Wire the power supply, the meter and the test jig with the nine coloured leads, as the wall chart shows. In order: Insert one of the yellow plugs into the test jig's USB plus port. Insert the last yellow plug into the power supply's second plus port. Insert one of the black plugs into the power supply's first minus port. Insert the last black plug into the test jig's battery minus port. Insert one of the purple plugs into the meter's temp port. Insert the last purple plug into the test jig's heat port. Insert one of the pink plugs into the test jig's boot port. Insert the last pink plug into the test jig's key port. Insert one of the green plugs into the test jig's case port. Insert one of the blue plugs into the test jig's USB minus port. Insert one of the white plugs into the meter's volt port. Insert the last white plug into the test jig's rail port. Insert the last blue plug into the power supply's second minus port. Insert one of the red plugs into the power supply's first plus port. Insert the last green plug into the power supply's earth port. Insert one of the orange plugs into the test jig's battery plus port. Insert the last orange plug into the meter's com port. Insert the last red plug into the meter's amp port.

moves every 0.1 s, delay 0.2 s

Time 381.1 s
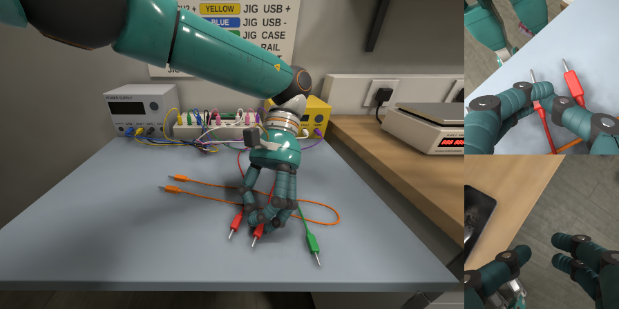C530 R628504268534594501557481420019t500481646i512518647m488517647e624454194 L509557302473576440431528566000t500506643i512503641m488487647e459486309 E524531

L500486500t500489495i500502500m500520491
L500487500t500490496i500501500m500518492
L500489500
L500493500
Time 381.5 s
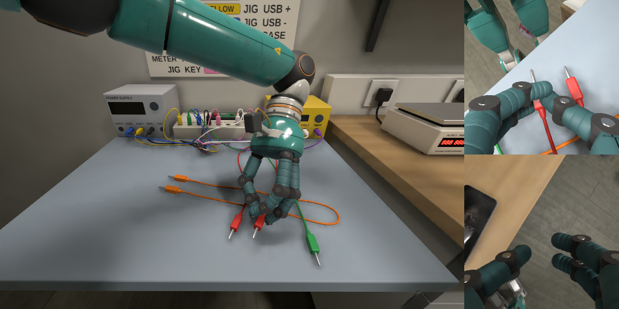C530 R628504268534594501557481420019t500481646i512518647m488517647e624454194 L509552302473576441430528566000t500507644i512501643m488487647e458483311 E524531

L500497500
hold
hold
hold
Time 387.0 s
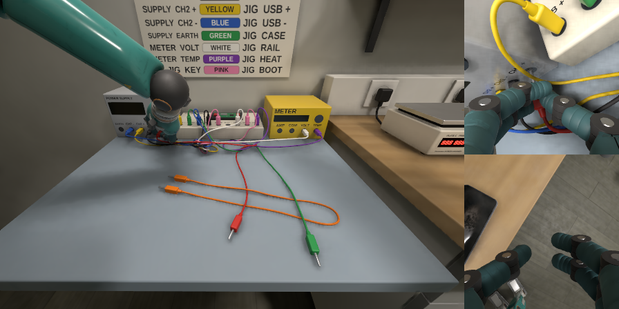C530 R628504268534594501557481420019t500481646i512518647m488517647e624454194 L446554378461565565565569470000t500507644i512501643m488487648e417468314 E524531

Lt500486492i500503498m500518492
Lt500482491i500506497m500521491
Lt500479488i500508495m500523489
Lt500477486i500510494m500526487
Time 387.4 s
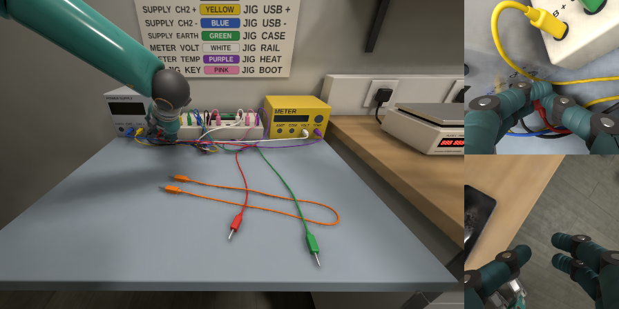C530 R628504268534594501557481420019t500481646i512518647m488517647e624454194 L446554379461565565565569470000t500507644i512502642m488487648e418468314 E524531

Lt500473482i500513492m500530485
L500500505t500472481i500514492m500531484
L500500508
L500500510
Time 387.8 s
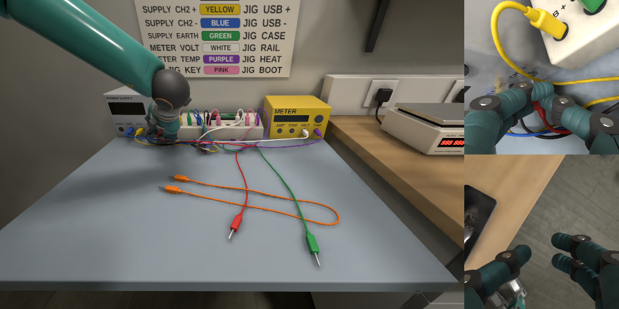C530 R628504268534594501557481420019t500481646i512518647m488517647e624454194 L447554379461565565565569469000t500506643i512503641m488487648e418468314 E524531

L500501509
L500500509
L500500511
L500500512
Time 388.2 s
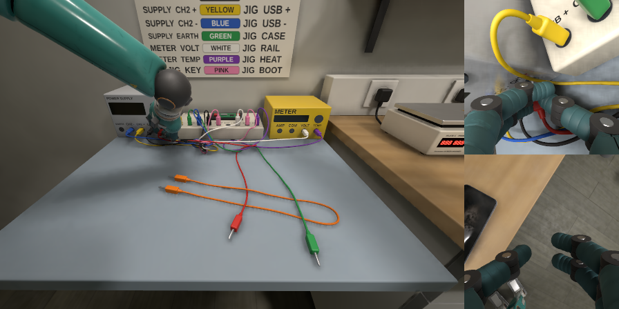C530 R628504268534594501557481420019t500481646i512518647m488517647e624454194 L447554381461566564565569469000t500505643i512504641m488487648e419469315 E524531

L500500512
L500500509
L500499510
hold
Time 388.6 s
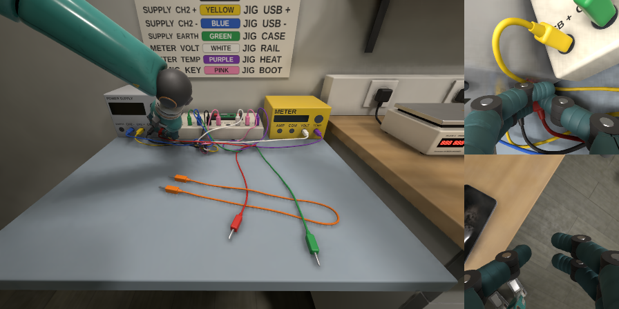C530 R628504268534594501557481420019t500481646i512518647m488517647e624454194 L446554382460566564565569469000t500505643i512504641m488487648e419469315 E524531

hold
hold
L499499502
L499499497
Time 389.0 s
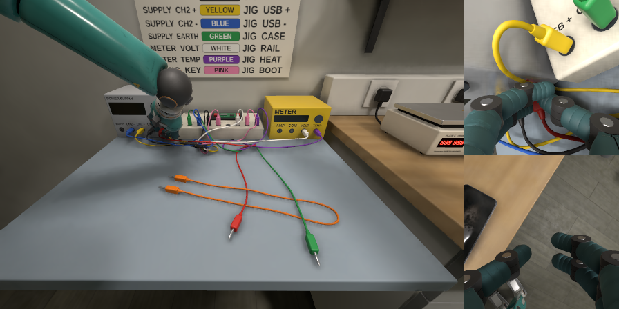C530 R628504268534594501557481420019t500481646i512518647m488517647e624454194 L447554383460566564565569469000t500505643i512504641m488487648e419469315 E524531

L499500497
L500500497t500475484i500511494m500530485
Lt500478487i500508495m500527487
Lt500477486i500509495m500528486
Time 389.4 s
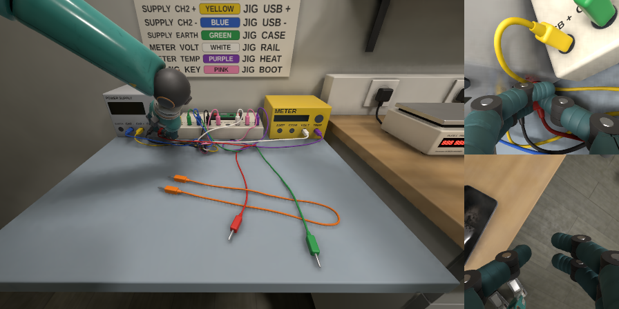C530 R628504268534594501557481420019t500481646i512518647m488517647e624454193 L446554381461565565565569470000t500505643i512504641m488486648e418469314 E524531

L500500500t500474483i500511493m500530484
Li500512493
hold
hold
hold
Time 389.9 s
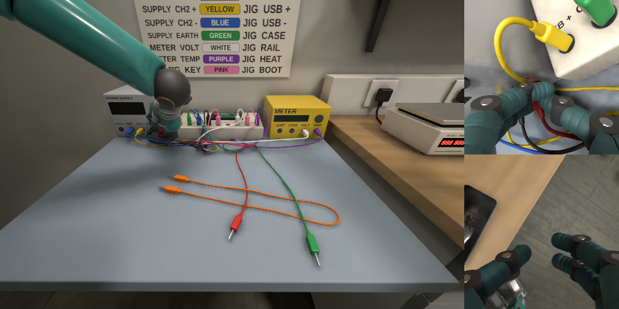C530 R628505268534594501557481420019t500481646i512518647m488517647e624454194 L446554382461565565565569470000t500505643i512504642m488486648e418469314 E524531

Lt500480488i500506496m500525488
Lt500496496i500493501m500511494
Lt500510502i500482505m500499498
Lt500513502i500481505m500497498
Lt500514503m500496499
Lt500508501i500485504
L499500500t500503501i500488503
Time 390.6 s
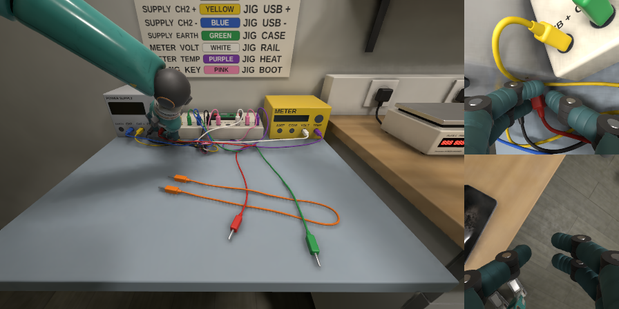C530 R628505268534594501557481420019t500481646i512518647m488517647e624454194 L447554382461565565565569469010t500515645i512492644m488483647e418469314 E524531

Lt500499500i500489502m500501500
Li500490502m500501500
Li500490502
Li500491503
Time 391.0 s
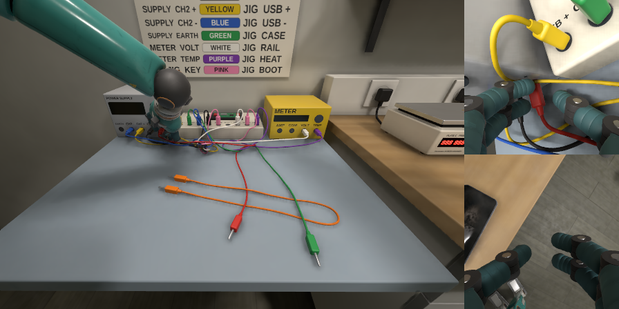C530 R628505268534594501557481420019t500481646i512518647m488517647e624454194 L447554381461565565565569469018t500519646i512485645m488482646e418469314 E524531

L499499501i500491503
L502491495500499499500i500491503
L507482488500497498500i500491503
L515478480500490490500
L521479475499481481500i500503499
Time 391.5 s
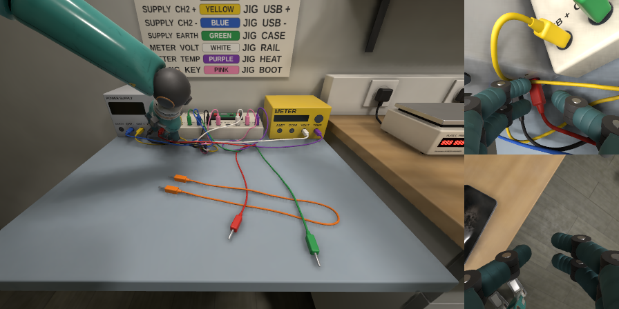C530 R628504268534594501557481420019t500481646i512518647m488517647e624454194 L447553380461566565566569470020t500519646i512479647m488483646e418468314 E524531

L524485473498473476500i500507498
L526493473497469475500
L529498472497467476500
L531499471497467478500i500502500
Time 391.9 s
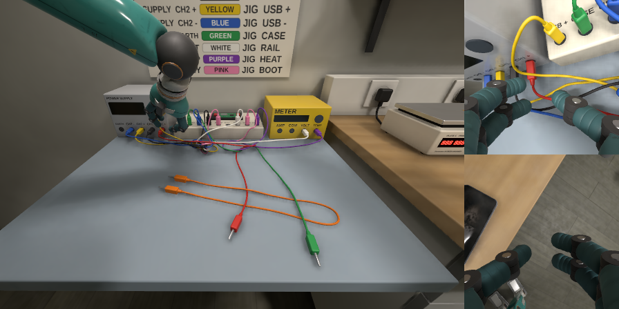C530 R628504268534594501557481420019t500481646i512518647m488517647e624454194 L455544370463575554585551488021t500519646i512478648m488483646e416463314 E524531

L533499469496466481500
L533499468495465484500i500501500
L534499467495465486500e518505503
L534500466495465488500
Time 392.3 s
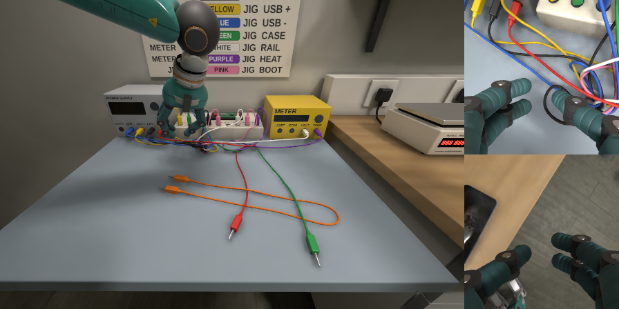C530 R628505268534594501557481420019t500481646i512518647m488517647e624454194 L468544357468589533592521532019t500519646i512482647m488483646e419466315 E524531

L535499466494464490500
L535500466493464492500
L536500466493464494500
L535500466492464496500
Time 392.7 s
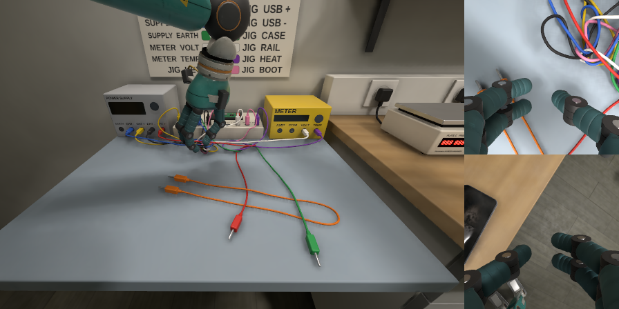C530 R628504268534594501557481420019t500481646i512518647m488517647e624454194 L482544342474596510567510574019t500519646i512482647m488483646e427469316 E524531

L535500466491463499500
L535500466491463501500
L534500467490464503500
L533500467489464504500
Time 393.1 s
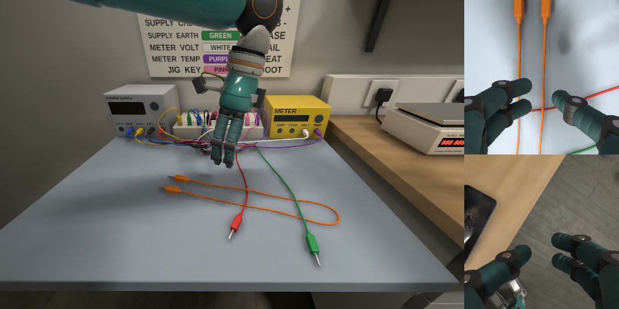C530 R628504268534594501556480420019t500481646i512518647m488517647e624454194 L498543327481597487520517597019t500519646i512482647m488483646e437474316 E524531

L533500468489463507500
L531500470488464509500
L529501472487464512500
L527503474486464514500
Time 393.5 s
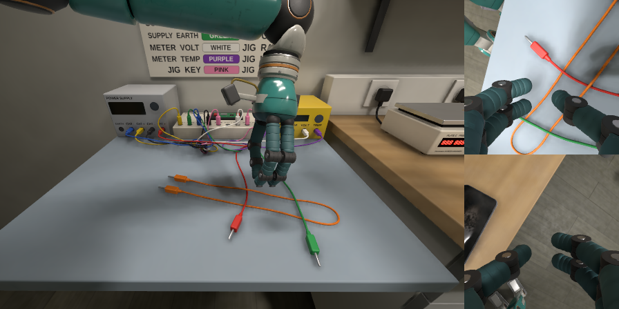C530 R628504268534594501556480420019t500481646i512518647m488517647e624454194 L512543312488593464466530589019t500519646i512482647m488483646e447479314 E524531

L522506479486468515500
L517510484487472515500
L510515490490481511500
L504519495495490506500
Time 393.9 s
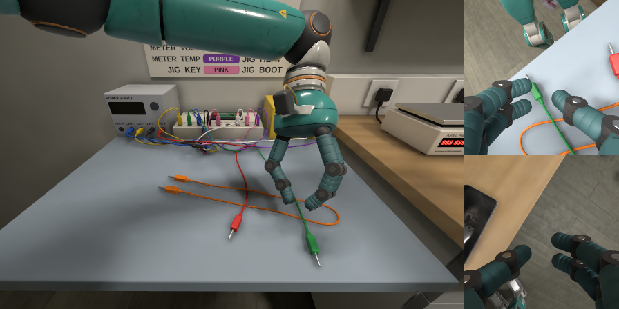C530 R628504268534594501556481420019t500481646i512518647m488517647e624454194 L524544300495581442422533553019t500519646i512482647m488483646e456484311 E524531

L500515499498496502500
hold
hold
hold
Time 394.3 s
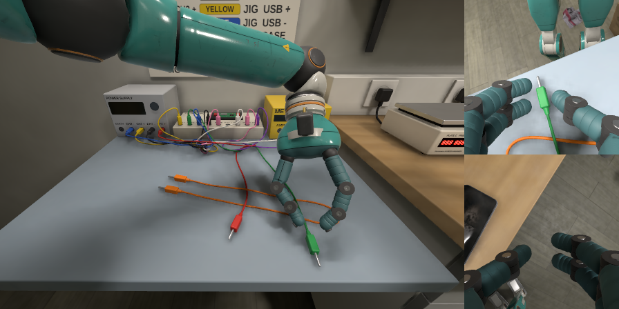C530 R628504268534594501557481420019t500481646i512518647m488517647e624454194 L527551297498575434410528534019t500519646i512482647m488483646e460490308 E524531

hold
hold
hold
L501499501
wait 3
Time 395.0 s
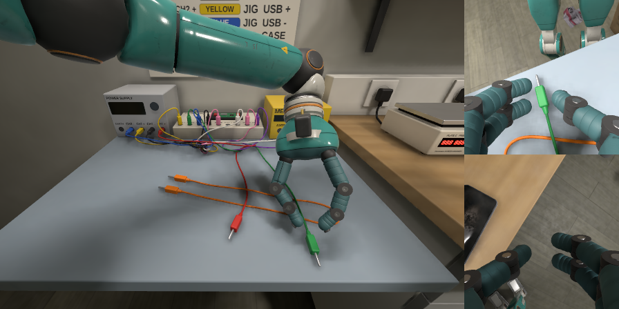C530 R628504268534594501557481420019t500481646i512518647m488517647e624454194 L527551298499575434410528534019t500519646i512482647m488483646e460490308 E524531

L500501499
L500503498500501500500
L501505497
L501505497501502500500
L501505498501502500500
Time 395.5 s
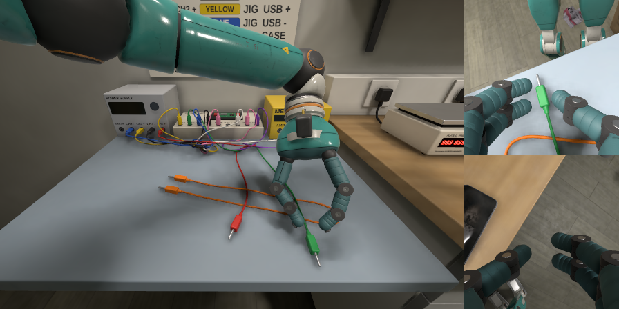C530 R628504268534594501557481420019t500481646i512518647m488517647e624454194 L527551297498575434410528534019t500519646i512482647m488483646e460490308 E524531

L501505498500502500500
L501506497500502501500
L501506497500502501500
L501505498
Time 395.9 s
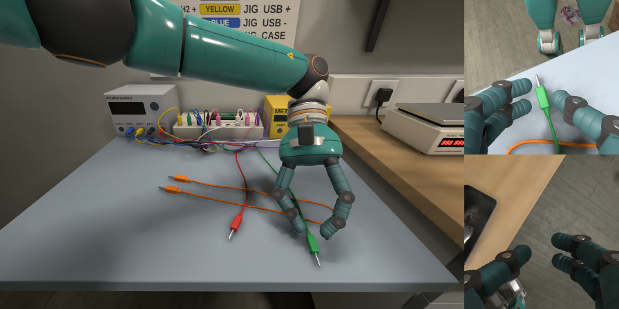C530 R628504268534594501557481420019t500481646i512518647m488517647e624454194 L527553296497576435411528537019t500519646i512482647m488483646e462491307 E524531

L500505500
L500505501
L500505500
L500505499
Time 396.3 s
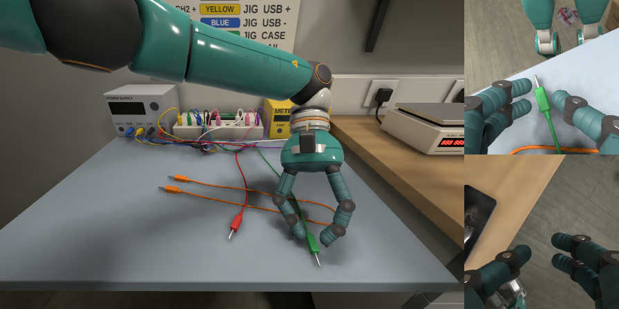C530 R628504268534594501557481420019t500481646i512518647m488517647e624454194 L528556296495575435412527538019t500519646i512482647m488483646e464492306 E524531

L500506500
L500506500
L500500500
hold
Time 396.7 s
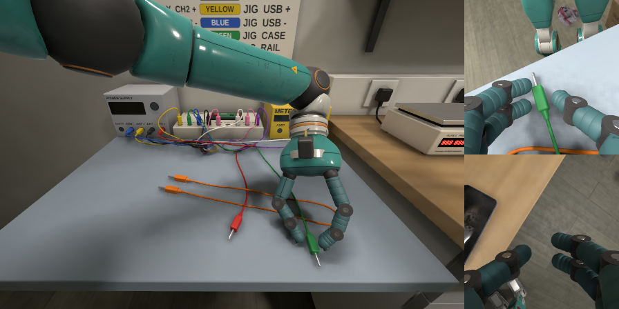C530 R628504268534594501557481420019t500481646i512518647m488517647e624454194 L528558296495575435412527538018t500518645i512482647m488483646e464493305 E524531

hold
hold
hold
hold
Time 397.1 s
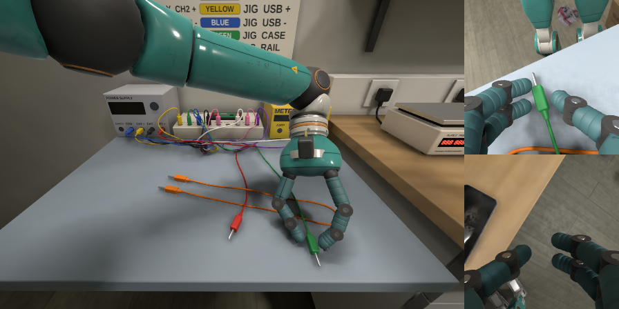C530 R628504268534594501557481420019t500481646i512518647m488517647e624454194 L528557296495575435412527538018t500518645i512482647m488483646e464493306 E524531

L500501501t500496500i500505500m500504500
L500502501t500495500i500506500m500505500
L500503500t500495500i500506500
Lt500495500i500506500m500505500
L501502500t500496500i500506499m500505500
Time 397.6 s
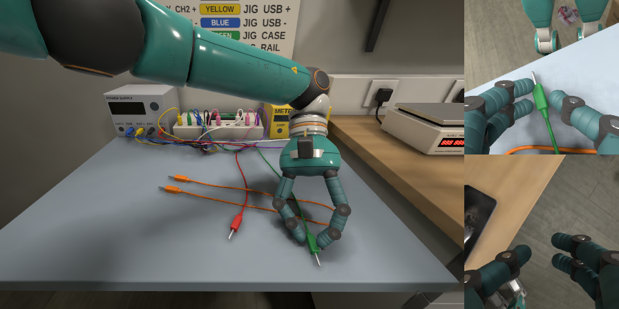C530 R628504268534594501557481420019t500481646i512518647m488517647e624454194 L528558296495576435412527538012t500515645i512486647m488485647e464493305 E524531

Lt500501501i500506500m500500499
Lt500499500i500501500m500501500
Lt500487494i500509496m500511496
Lt500476486i500517490m500521490
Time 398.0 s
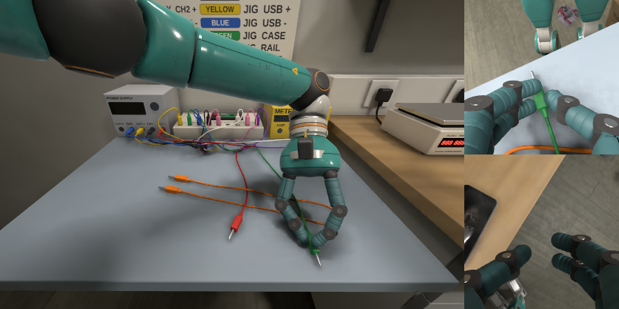C530 R628504268534594501557481420019t500481646i512518647m488517647e624454194 L528558296495575435412527538004t500511646i512493647m488488647e465493305 E524531

L500500500t500470480i500523486m500528485
L500497500t500473482i500517489
L500494500i500515491m500529484
L500490500t500480488i500510494m500526487
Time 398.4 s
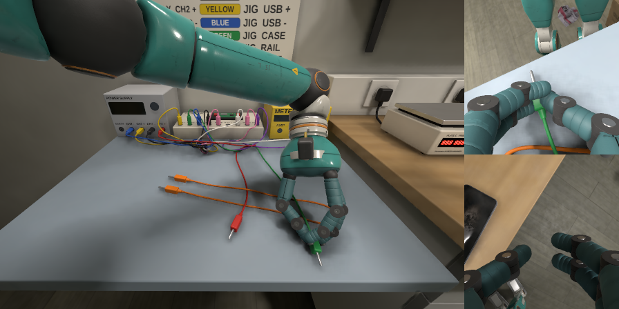C530 R628505268534594501557481420019t500481646i512518647m488517647e624454194 L528558296495575435412527538000t500506643i512502642m488487647e465493305 E524531

L500487500t500485492i500506497m500522490
L500485500t500491496i500501500m500517493
L500486500
L500489500
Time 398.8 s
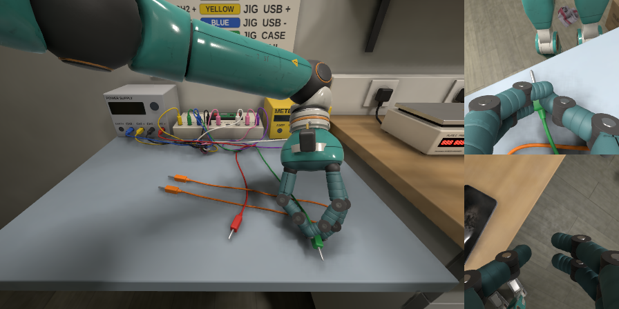C530 R628504268534594501557481420019t500481646i512518647m488517647e624454194 L528554296495576435412527538000t500506643i512502642m488487647e463491306 E524531

L500492500
L500495500
hold
hold
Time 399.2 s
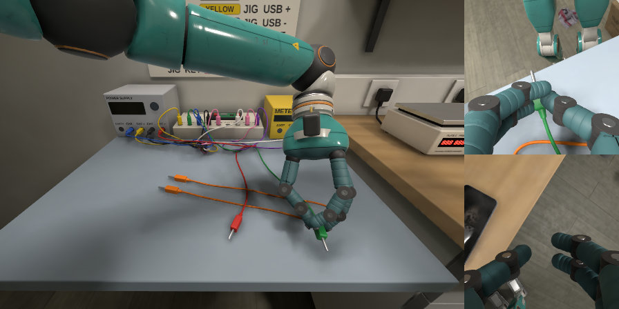C530 R628504268534594501556481420019t500481646i512518647m488517647e624454194 L528549296495576435412527538000t500507644i512501643m488487647e462488308 E524531

hold
L497492501502503496500
L493483504505507491500
L484474510510513485500
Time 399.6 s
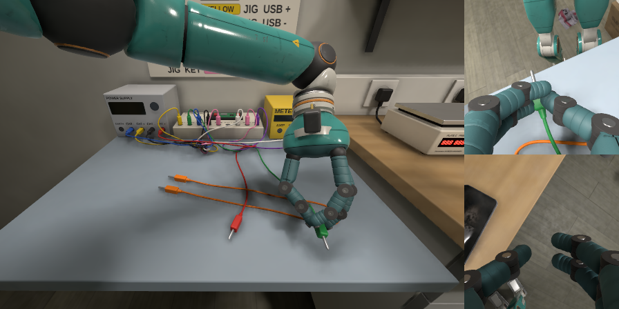C530 R628504268534594501557481420019t500481646i512518647m488517647e624454194 L528549296495576435412527539000t500507644i512501643m488487647e462488308 E524531

L475470515514519480500
L467470520516522478500
L462473522517523479500
L458479524518524482500
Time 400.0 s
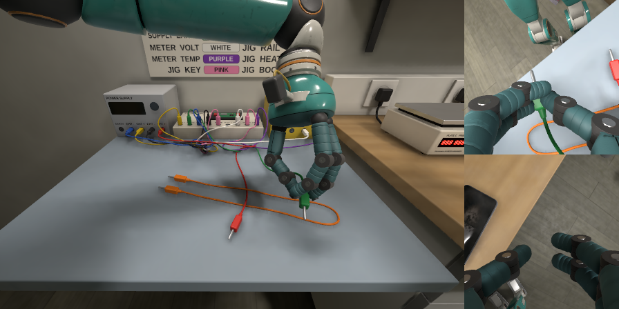C530 R628504268534594501557481420019t500481646i512518647m488517647e624454194 L520538301502586449432538562000t500507644i512501643m488487647e449481313 E524531

L456483526518524483500
L454487528518524485500
L452491528519524487500
L451495529519525489500
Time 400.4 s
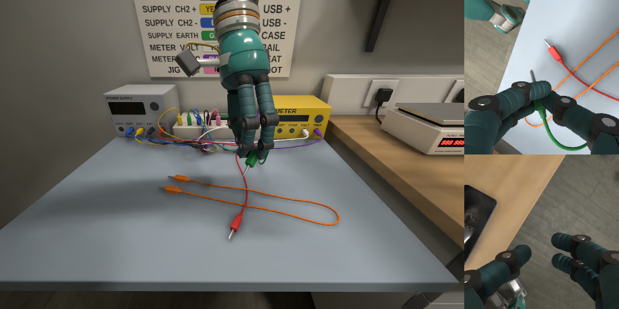C530 R628504268534594501557481420019t500481646i512518647m488517647e624454194 L502529312512595470469532589000t500507644i512501643m488487647e424473315 E524531

L450497529519525490500t500491496m500518492
L451499529520524492500
L451500529521523493500
L451500530521524494500
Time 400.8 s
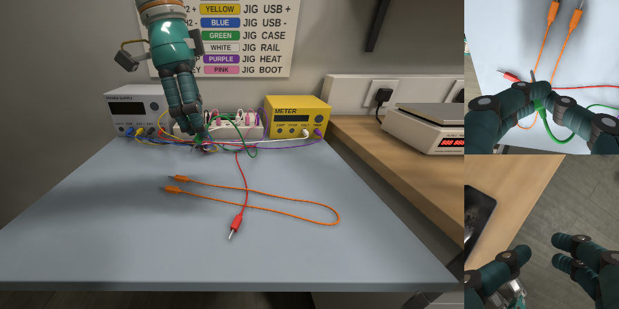C530 R628504268534594501557481420019t500481646i512518647m488517647e624454194 L481527325522597492508507599000t500508644i512501643m488487647e400468308 E524531

L450500530522524496500
L449501530523523497500t500488495i500504498m500519491
L451501529523523498500t500489495i500503498m500518491
L451502529524523500500t500490496m500517492
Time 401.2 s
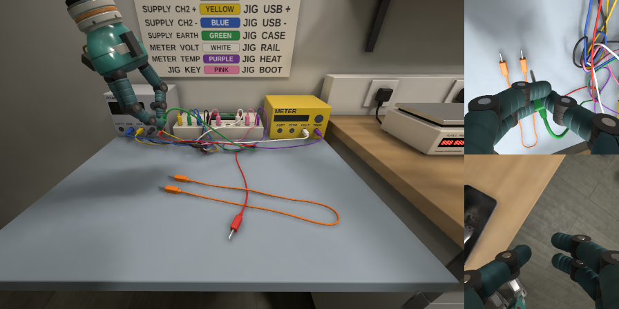C530 R628504268534594501557481420019t500481646i512518647m488517647e624454194 L460527338531594513540474588000t500508644i512501643m488488647e380462294 E524531

L452504529525523501500
L453507528525522502500
L456509526525520503500
L464510522522517504500
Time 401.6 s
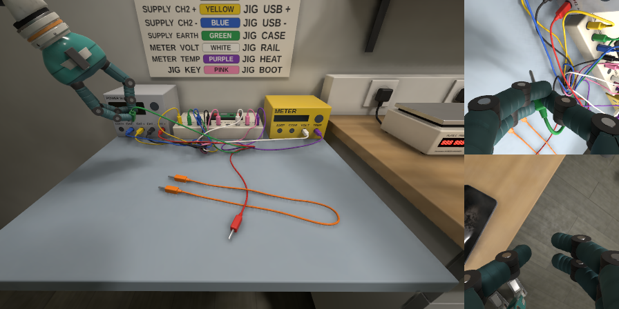C530 R628504268534594501557481420019t500481646i512518647m488517647e624454194 L440529351540585534564448556000t500508645i512501643m488488647e369453281 E524531

L471511517519514505500
L475512515517512505500
L477514514517512504500
L479517514518512505500e491525494
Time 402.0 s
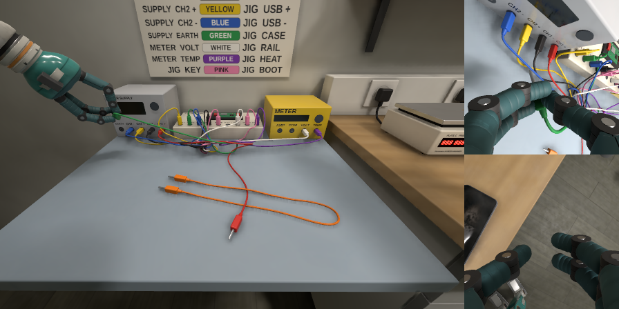C530 R628504268534594501557481420019t500481646i512518647m488517647e624454194 L425533360545575549577440522000t500508645i512501643m488488647e367451276 E524531

L478520513519512506500
L477522513520511507500
L478531512521511508500t500489495m500518492
L481531513520510507500t500490495i500502499m500517492
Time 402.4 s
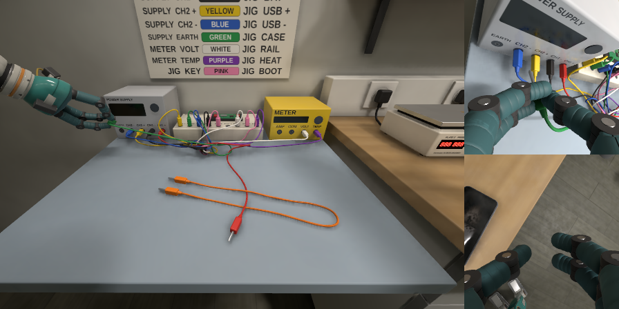C530 R628505268534594501556481420019t500481646i512518647m488517647e624455193 L416541367549564559582444493000t500508645i512501643m488488647e363462273 E524531

L487529509513506505500t500487494i500504498m500519491
L495522506507502503500t500490495i500502499m500517492
L500511504
L501503501
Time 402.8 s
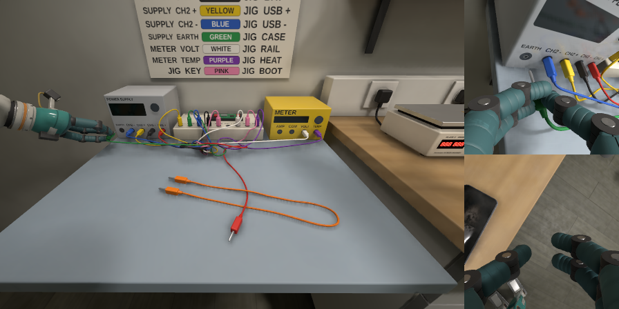C530 R628505268534594501557481420019t500481646i512518647m488517647e624455194 L410553372552553567584455471000t500508645i512501643m488488647e362489266 E524531

hold
hold
hold
hold
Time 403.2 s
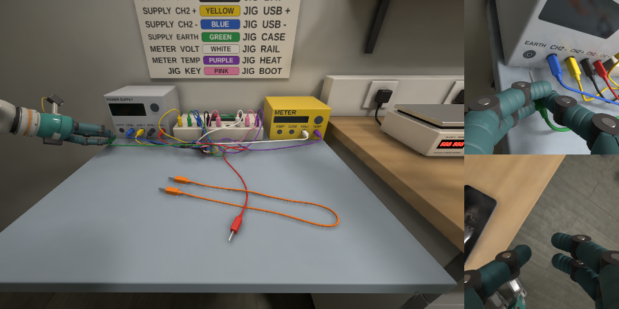C530 R628505268534594501556481420019t500481646i512518647m488517647e624455194 L410555372551552568585456470000t500508645i512501643m488488647e364493266 E524531

hold
hold
hold
hold
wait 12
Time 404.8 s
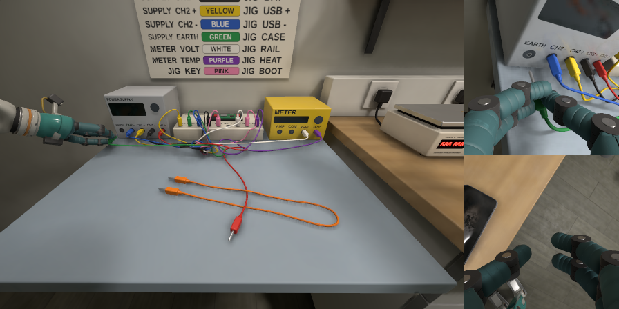C530 R628505268534594501557481420019t500481646i512518647m488517647e624455194 L410555372551552568585456470000t500508645i512501643m488488647e363493266 E524531

hold
hold
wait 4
L500500501500501500500
L500499503501503500500
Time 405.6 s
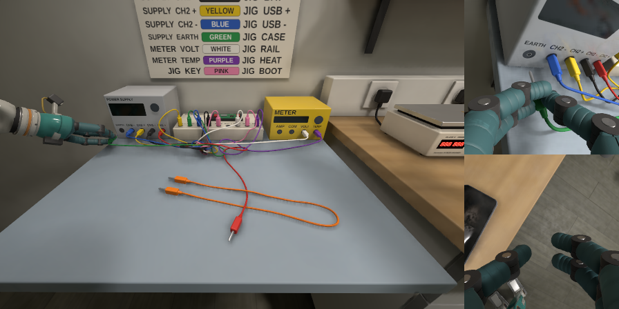C530 R628505268534594501557481420019t500481646i512518647m488517647e624455194 L410555372551552568585456470000t500508645i512501643m488488647e363493266 E524531

L500498505503504500500
L500499505503504500500
L499500505502503500500
L499500505501501500500
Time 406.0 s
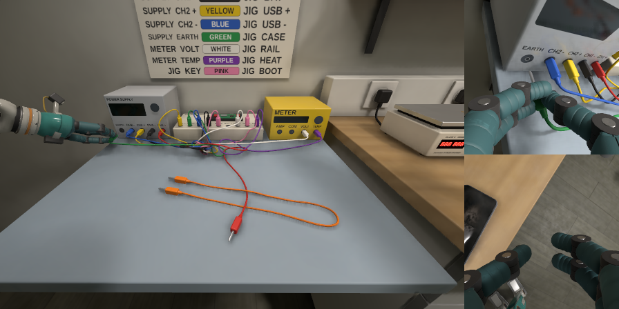C530 R628505268534594501557481420019t500481646i512518647m488517647e624455194 L410554374554551567583457466000t500508645i512501643m488488647e365496266 E524531

L500500505
L500500505
L500500505
L500500505
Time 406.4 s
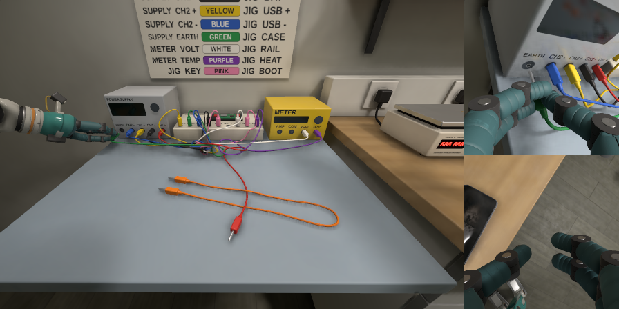C530 R628505268534594501557481420019t500481646i512518647m488517647e624455194 L410554376555550567583457464000t500508645i512501643m488488647e366498267 E524531

L500500505
L500500504
L500500505
L500500505
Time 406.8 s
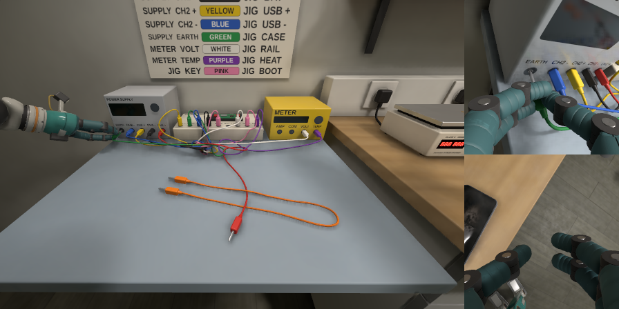C530 R628505268534594501557481420019t500481646i512518647m488517647e624455194 L410554378555550567583457464000t500508645i512501643m488488647e368499269 E524531

hold
L500500502t500487494i500505498m500519491
Lt500483492i500507496m500522489
Lt500480489i500509494m500524487
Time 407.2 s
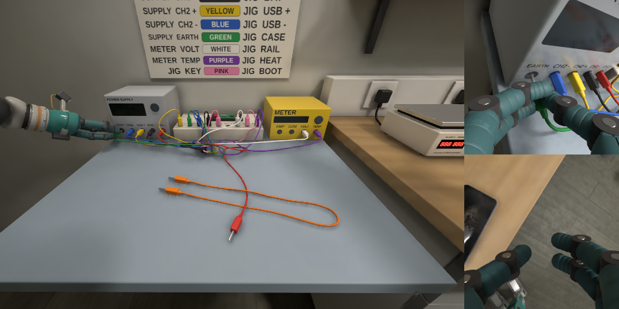C530 R628505268534594501557481420019t500481646i512518647m488517647e624455194 L410554379555550567583457464000t500509645i512501643m488488646e368499270 E524531

Lt500473483i500512492m500524488
L500500504t500471480i500514491m500527486
L499500507i500513492
L499499509t500473482
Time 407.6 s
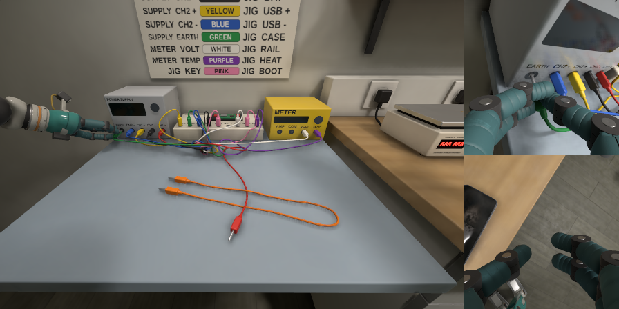C530 R628505268534594501557481420019t500481646i512518647m488517647e624455194 L410554380555550567583457464000t500507644i512503641m488488646e369499270 E524531

L500499510
L500500509
L500499510
L500500512
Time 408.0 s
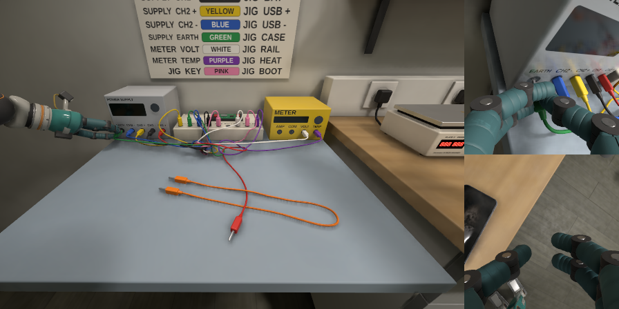C530 R628505268534594501557481420019t500481646i512518647m488517647e624455194 L410554382556550566583457464000t500506643i512504641m488488647e370500272 E524531

L499500513
L499499512
L500499512501499500500
hold
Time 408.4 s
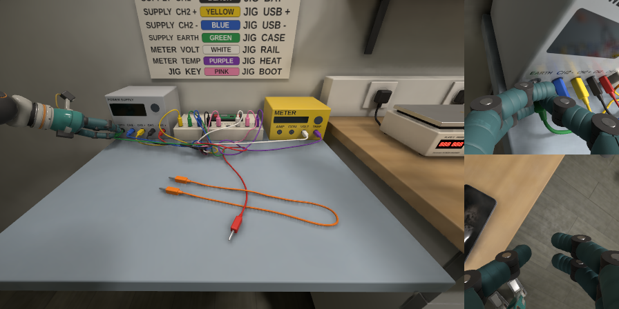C530 R628505268534594501557481420019t500481646i512518647m488517647e624455194 L410554383556551566582457464000t500506643i512504641m488488647e371500274 E524531

hold
hold
L500498511
hold
hold
